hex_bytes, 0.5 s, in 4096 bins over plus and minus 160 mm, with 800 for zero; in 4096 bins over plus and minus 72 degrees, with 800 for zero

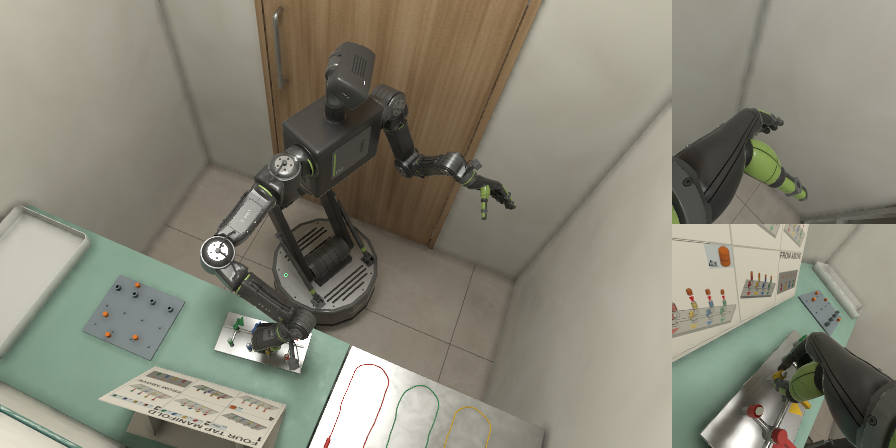R -159 1481 417, -2 100 -1, -100 -2 -1, 2, tips 15 34 124, 17 58 125, 7 45 63, -10 43 56, -22 42 50. L 578 1359 852, 34 49 -80, -90 -9 -43, 96, tips 15 12 123, 21 -106 124, 4 -106 125, -13 -107 122, -28 -104 102. Base. Camera 1542, 3 86 50, 100 -3 0

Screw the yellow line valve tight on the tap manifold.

7F97FB7F77FC7F5758EC27B06EC8517E08F0846800800800800800800800800800803808803800800800000800800800800800800800800800800800800800800800800800800
